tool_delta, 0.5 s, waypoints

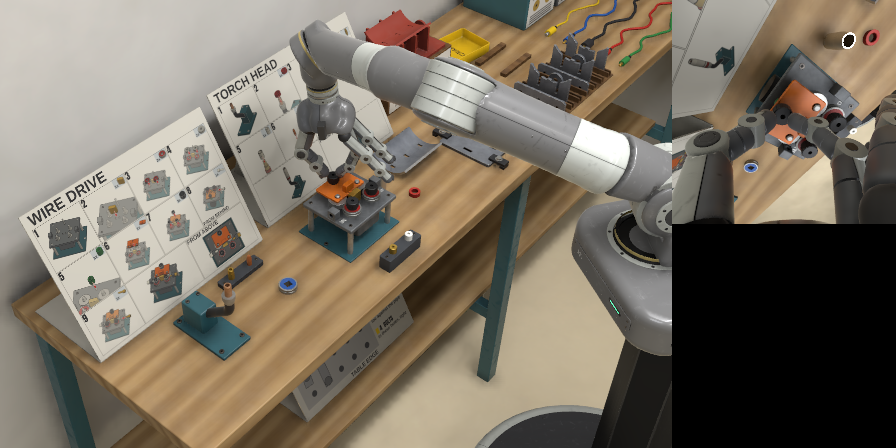R -2 1226 1503, 11 99 -1, 99 -11 -12, 11, tips 0 -21 175, 30 111 168, 0 14 176, -30 112 167. Base. Camera 2221, 0 68 74, 100 0 0

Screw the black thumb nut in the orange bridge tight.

R500500505500487620489t500503499i500506496m500499500r500498501 B500500500
